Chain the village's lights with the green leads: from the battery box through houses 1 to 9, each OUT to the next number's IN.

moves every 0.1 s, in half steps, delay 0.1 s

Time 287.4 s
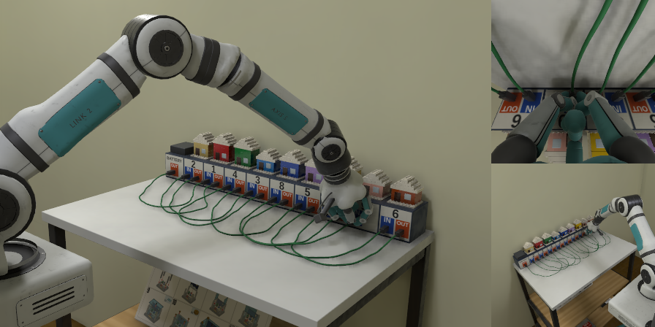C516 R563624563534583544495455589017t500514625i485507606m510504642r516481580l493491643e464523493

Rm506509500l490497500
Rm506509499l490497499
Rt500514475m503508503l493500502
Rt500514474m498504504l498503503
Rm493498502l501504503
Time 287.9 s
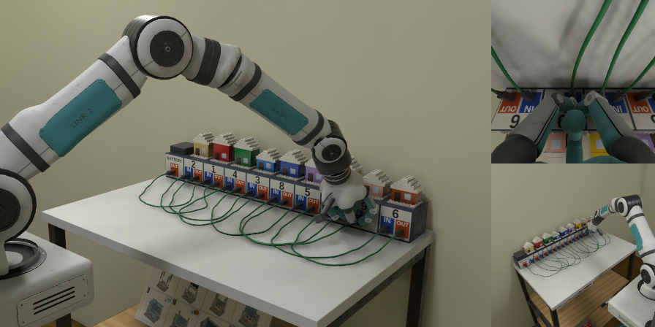C516 R564624564534583544495455589025t500514625i485507606m516516643r516481580l480489643e464523493

Rt500514477m489494500l503503502
Rm496499502l502502501
Rm501501503l501502501
Rt500514476m503502502
Rt500514475l500502501
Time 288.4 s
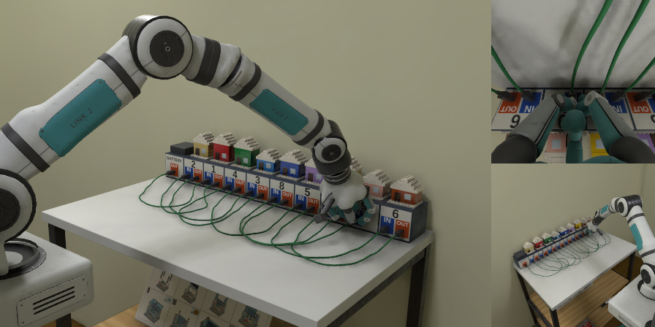C516 R564624564534583544495455589021t500514626i485507606m510514646r516481580l482493646e464523493

Rt500514474
R498498496
R493500489498500502500t500514477
R488502479496500502500
R485502478496500502500
R486500480t500514476
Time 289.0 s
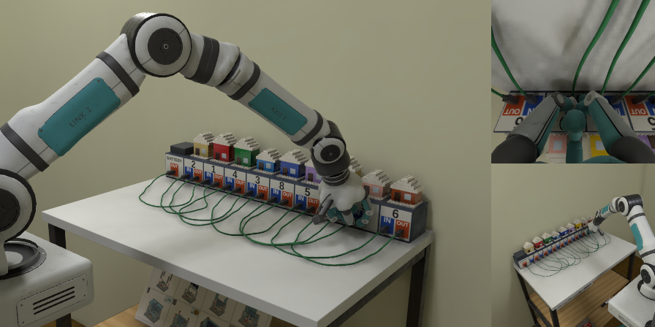C516 R562625561533584542496457590022t500514625i485507606m511514646r516481580l482494647e463522493

R490500487t500514475
hold
hold
Rt500514477
Rm493492499l510503499
Rm492490498l512504498
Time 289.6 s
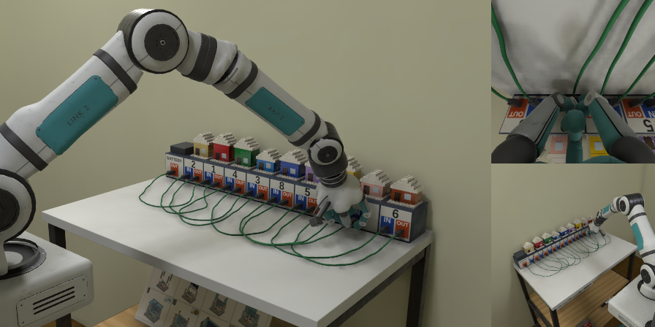C516 R561625559533585542496457590022t500514625i485507606m511514646r516481580l482494647e462520492

Rm492489496l513504496
Rt500514475m492489494l513504494
Rm488487490l516507491
Rm486487489l516508490
Rt500514477m483487487l518510487
Rm481488485l519512485
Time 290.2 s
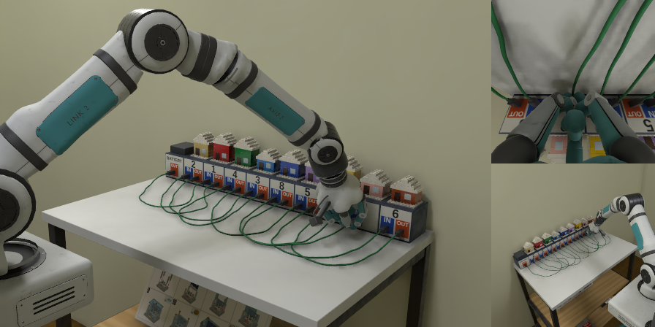C516 R561625559533585542496457590015t500514625i485507606m506504646r516481580l493496646e462520492

Rm479489484l518513485
hold
hold
hold
R498494504
R501492508
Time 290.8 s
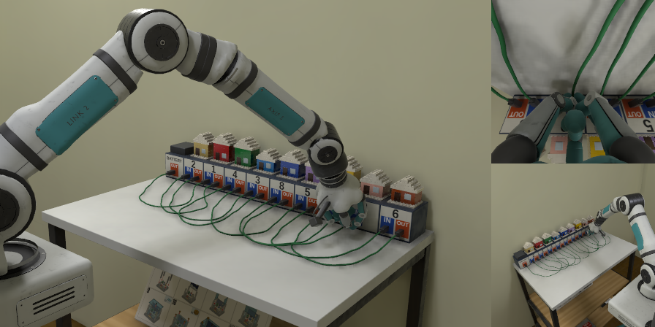C516 R560625559533585542496457590014t500514625i485507606m505504645r516481580l493497646e462520492

R503492512
R508492513
R510494517
R512494519t500514475m493501498l504508496
R512494521m489504498l504513495
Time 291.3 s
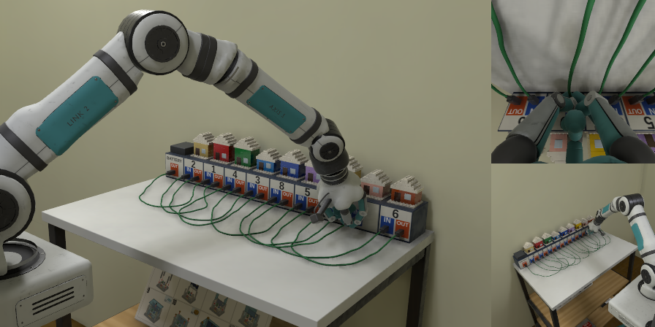C516 R561624560532585541496458590014t500514626i485508606m506500643r516481580l496493644e463521492

R514494520m485507498l505518494
R512494519t500514477m485507499l506519493
R510494515m483505498l508519493
R505494509m482503496l509519492
R498496504
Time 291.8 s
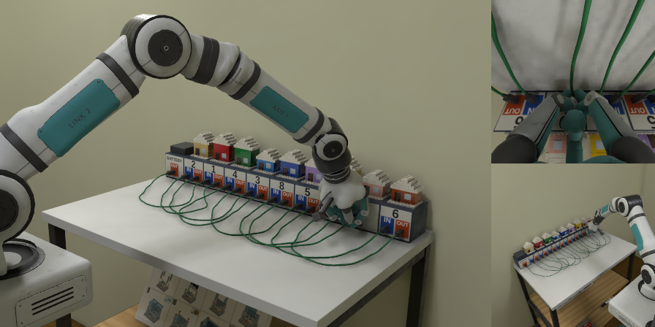C516 R562624561532585541496458591017t500514625i485507606m511499644r516481580l499491643e463522493

R496498498
R494498497
R496496498
Rm489499495l502507495
R498494502m485497491l502508495
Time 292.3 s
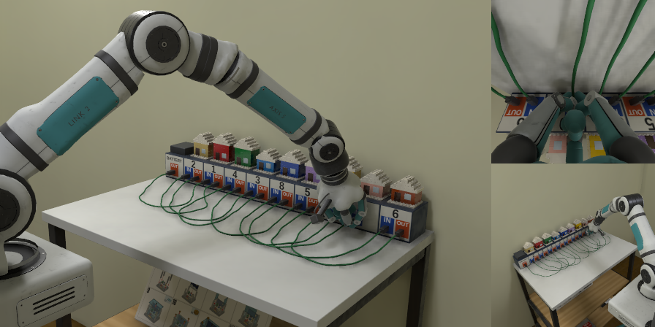C516 R561625560532585541496457590015t500514625i485507606m507504646r516481580l496496645e463521492

Rm481495488l502510494
Rm485498491l501508495
Rt500514476m501513501l488502501
Rt500514475m503511501l488501501
Rm504510500l489500500
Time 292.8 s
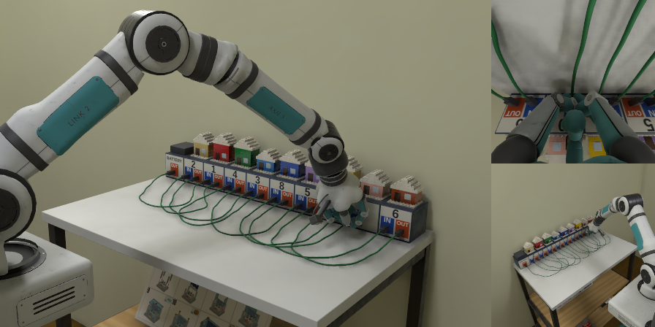C516 R561625560532585542496457590017t500514625i485507606m506509644r516481580l488496644e462521492

Rt500513477m509507499l491495499
Rm507502501l499496500
Rm502500502l502498502
Rm498498502l504501502
Rt500514475m497498501
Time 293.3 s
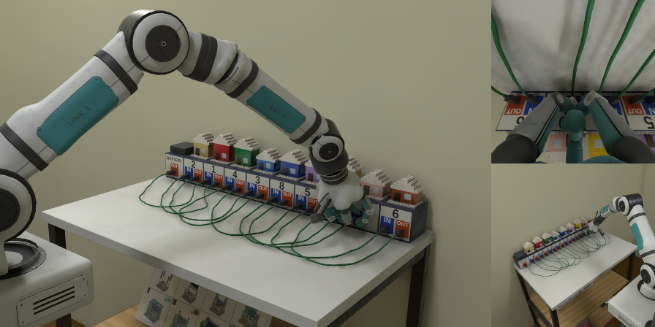C516 R561624560533585542496457590024t500514625i485507606m514517645r516481580l480493645e462521492

Rl502501501
hold
Rt500514477
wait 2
R493486493
R486470484t500514475
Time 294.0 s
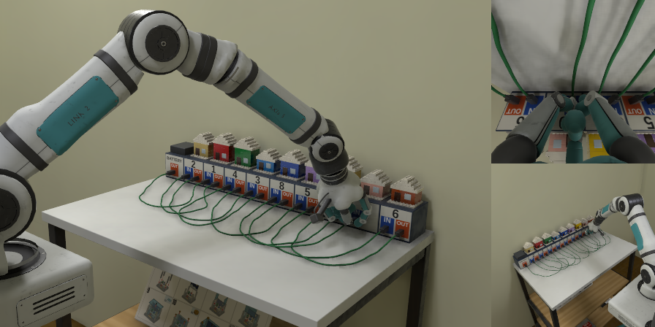C516 R561624560533585542496457590022t500514626i485507606m511515646r516481580l483494647e462520492

R472450471
R459438462
R447430456t500514477
R438428453
R436428453
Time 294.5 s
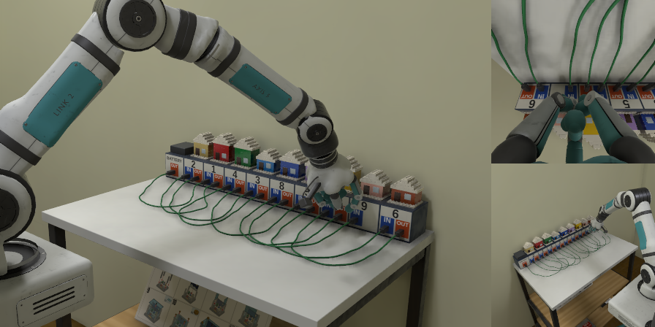C516 R551610552533585542496457590022t500514625i485507606m511515646r516481580l483494647e448506483

R434428455
R439432457t500514475
R443436458
R456450467
R469464477t500514477
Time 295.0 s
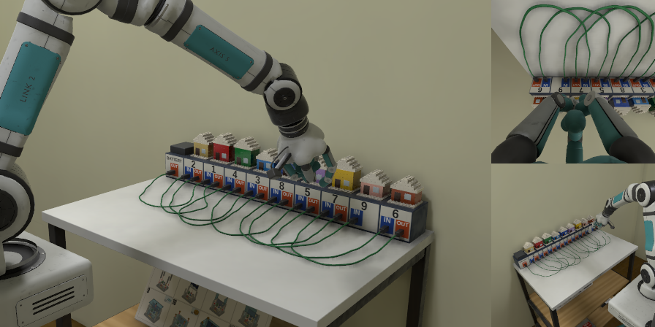C516 R535592540533584542496457590022t500514624i485507606m511515646r516481580l483494647e430496473

R482482488
R493492495
hold
R500498498t500514475
hold
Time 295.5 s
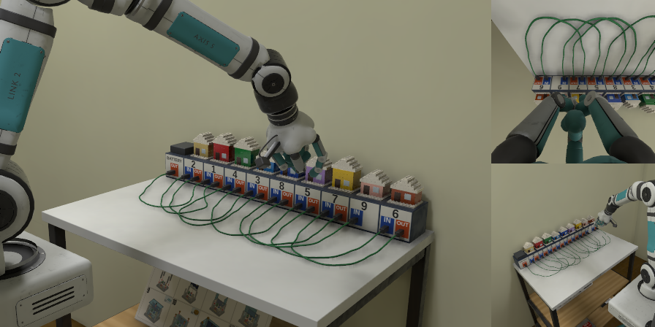C516 R532589538533585542496457590022t500514626i485508606m511515646r516481580l483494647e427495472

hold
Rt500513477
hold
hold
hold
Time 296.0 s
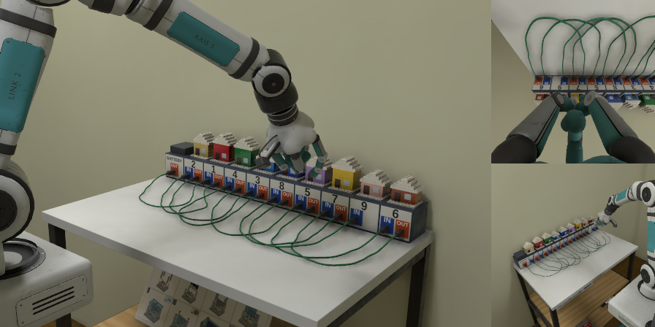C516 R532589538533585542496457590022t500514625i485507606m511515646r516481580l483494647e427495472

Rt500514475
hold
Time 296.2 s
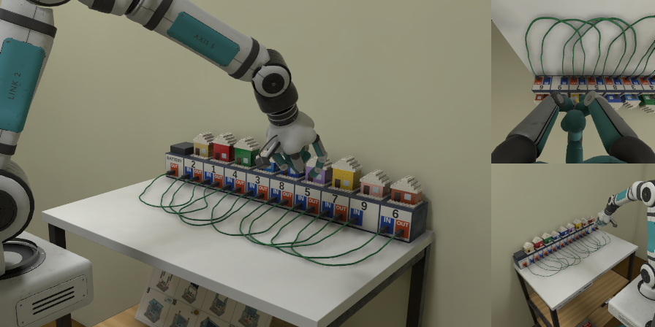C516 R532589538533585542496457590022t500514625i485507606m511515646r516481580l483494647e427495472

hold
Rt500514477
hold
hold
hold
Rt500514475
hold
hold
Rt500513477
hold
hold
hold
Rt500514475
hold
hold
Rt500514477
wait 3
Rt500514475
hold
hold
Rt500513477
done
